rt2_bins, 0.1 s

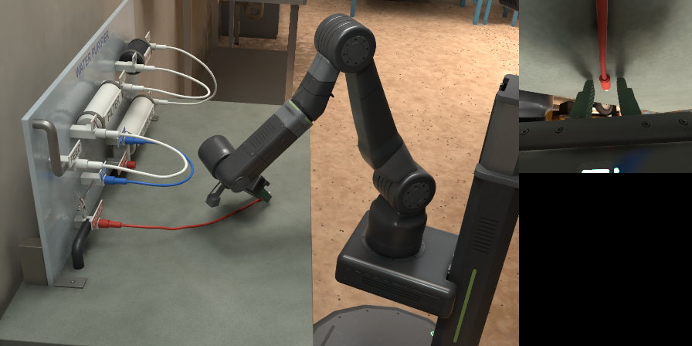R 379 150 20, -19 -64 -75, 96 -28 0, 30. Base. Camera -177 1373 890, 36 -78 -52, -90 -44 5

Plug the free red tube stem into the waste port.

0 128 128 127 127 128 128 186 128 128 128
